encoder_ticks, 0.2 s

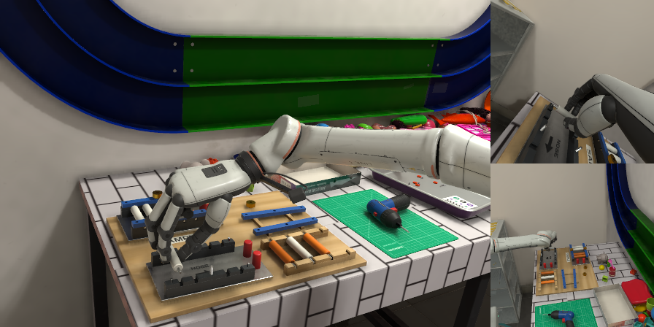R joints -13 11 91 41 68 -108, 610 332 74, 17 33 -93, 20 91 36, 12, tips 21 49 176, 33 83 178, 8 82 178, -15 61 80, -31 60 72. Torso joints 135. Camera -23 685 539, 73 -58 -37, -60 -80 7
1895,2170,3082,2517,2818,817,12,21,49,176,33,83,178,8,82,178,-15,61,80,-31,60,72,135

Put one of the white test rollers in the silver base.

1895,2169,3094,2530,2812,805,0,22,58,174,33,77,177,9,78,176,-15,61,80,-30,59,72,135
